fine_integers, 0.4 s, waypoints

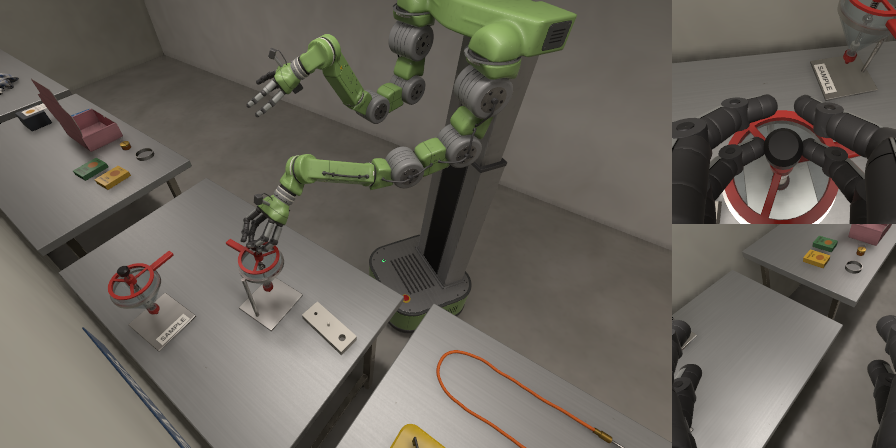R 622 -169 539, 79 -32 -52, -38 -93 0, 126, tips 19 -74 146, 18 74 146, -18 74 147, -18 -74 146. L 767 218 316, 75 29 -60, 36 -93 1, 11, tips 19 14 144, 18 -13 144, -18 -21 146, -18 21 146. Base. Camera 738 919 1073, -21 -65 -73, -94 34 -4
62205,-16933,53879,25409,-4941,14195,12610,1874,-7410,14642,1842,7368,14639,-1842,7393,14652,-1842,-7431,14611,76714,21844,31554,-26231,-4999,-13221,1081,1859,1422,14447,1842,-1259,14397,-1842,-2076,14597,-1842,2056,14583,0,0,0

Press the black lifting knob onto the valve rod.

62221,-16941,53869,25412,-4947,14201,12610,1868,-7403,14645,1842,7361,14645,-1842,7364,14659,-1842,-7405,14620,76727,21792,30962,-26231,-4994,-13228,1049,1860,1488,14428,1842,-1262,14354,-1842,-1210,14360,-1842,1222,14363,-4,4,1
